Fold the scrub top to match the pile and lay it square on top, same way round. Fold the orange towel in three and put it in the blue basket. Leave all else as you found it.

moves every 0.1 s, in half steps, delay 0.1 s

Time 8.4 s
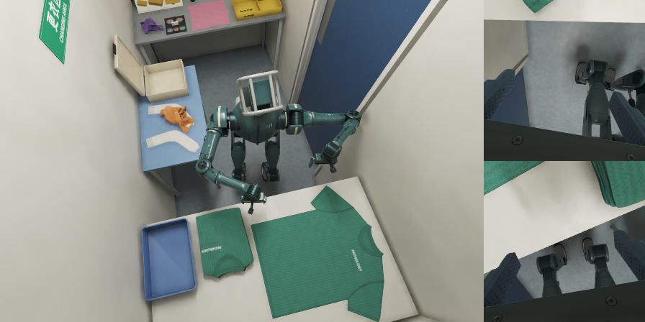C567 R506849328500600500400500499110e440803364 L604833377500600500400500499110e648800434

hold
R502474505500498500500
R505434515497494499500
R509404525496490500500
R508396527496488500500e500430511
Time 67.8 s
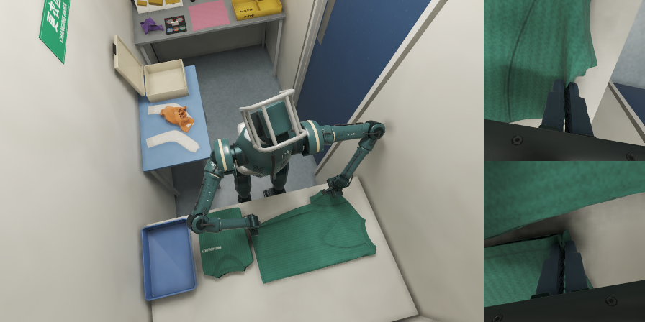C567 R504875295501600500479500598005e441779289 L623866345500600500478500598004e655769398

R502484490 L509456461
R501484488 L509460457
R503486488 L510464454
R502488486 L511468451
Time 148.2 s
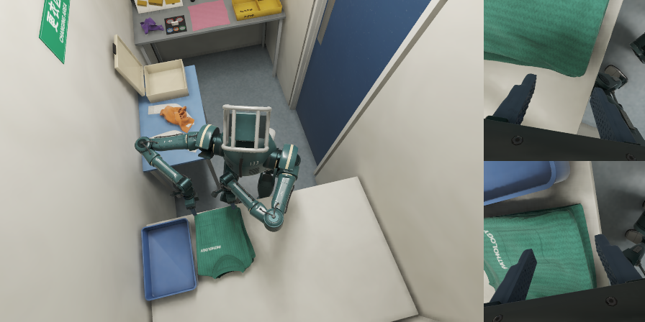C567 R424839318507594467481534592074e365781388 L477836322507595469481532593068e528774289

R499446492512498501500e508474474 L520432436514498498532
R499448492512500501500 L520432436514498498500
R499448492512500503500 L521434438515498500500e564466502
R500446491512498503500 L521432438515498500500e556456508
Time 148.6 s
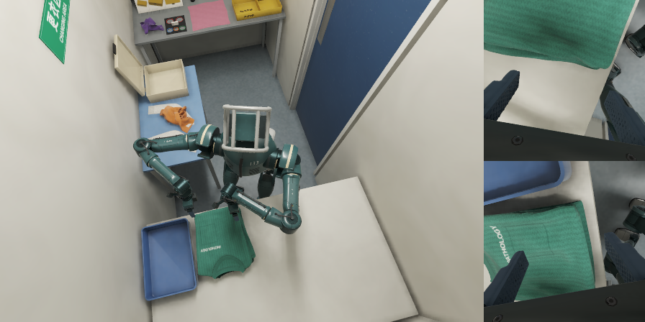C567 R423827316505597475480526595090e367775383 L481821309508598480480521596104e544769287

R500446491512498501500 L520430436513498501500e550464509
R499446492512498501500 L520432436514498498500e538464512
R499446492512500501500 L521434438514498498500e530462513
R499446492511500504500 L519432439515498500500e523458516
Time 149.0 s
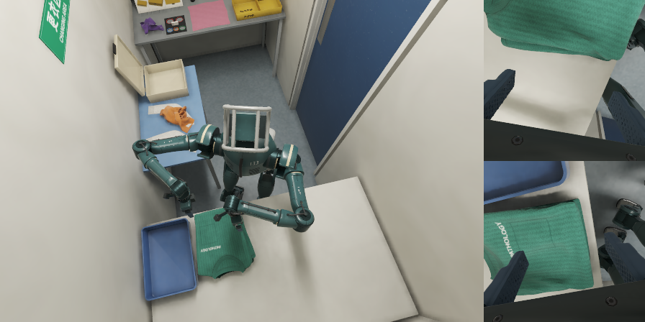C567 R423816314504599483479517596090e369770377 L486807297508599491479510597109e555761289

R499448492511498504500 L521432438515498500500e517458519
R499458494510498502500 L516446451511498500500e507464516
L508472474e501480508
R500496500
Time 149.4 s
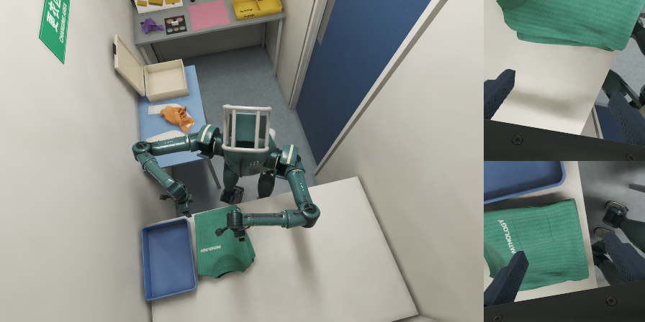C567 R423806312502600491478509597090e371765372 L490793285508600502478500597109e558753292

hold
hold
hold
R508514464497500499490 L514524492501500502460
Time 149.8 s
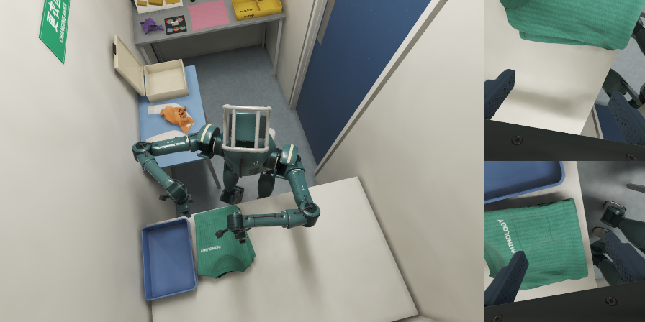C567 R423805312502600492478509597090e372764372 L490793284508600502478500597109e558752292

R516528427 L528548483499500503500
R522536407497500499500 L536562478499500503500
R523534409 L536560478499500503500
R520534412496500500500 L535558480500500504500
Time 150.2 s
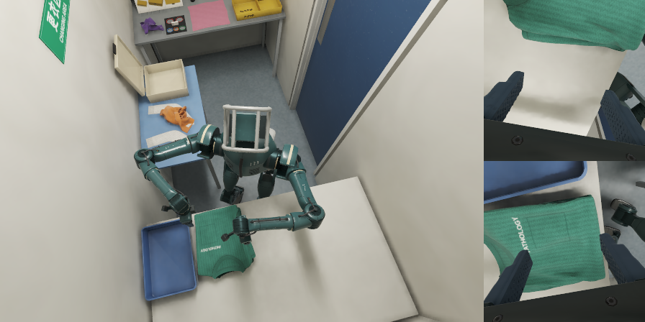C567 R426811298503599490478510597080e375765363 L495802280507600501477500597086e564757291

R520534412496500500500 L534556478e542528501
R521534410496500500500 L536558478499500503500e538526503
R521534410495500498500 L534558478499500503500e538530503
R519534410495500498500 L534558478500500504500e539530505
